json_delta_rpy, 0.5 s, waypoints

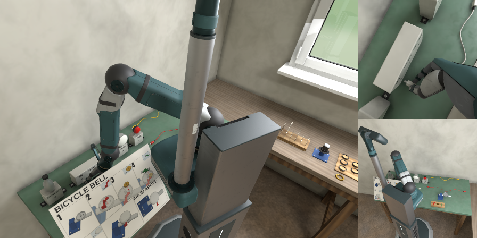R 310 429 36, 6 82 -57, 24 -57 -79, 0, tips 18 36 124, 18 57 125, 7 45 63. Camera -432 452 953, 66 -43 -61, -49 -87 9

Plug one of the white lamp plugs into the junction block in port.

{"arm": {"position": {"x": 8.6, "y": 3.3, "z": -1.8}, "rotation": {"roll": -1.2, "pitch": 1.3, "yaw": -1.4}, "thumb": {"thumb_x": 1.2, "thumb_y": 20.8, "thumb_z": -8.7}, "index": {"index_x": 1.6, "index_y": -20.8, "index_z": -9.5}, "middle": {"middle_x": 0.0, "middle_y": 0.2, "middle_z": 0.8}}}
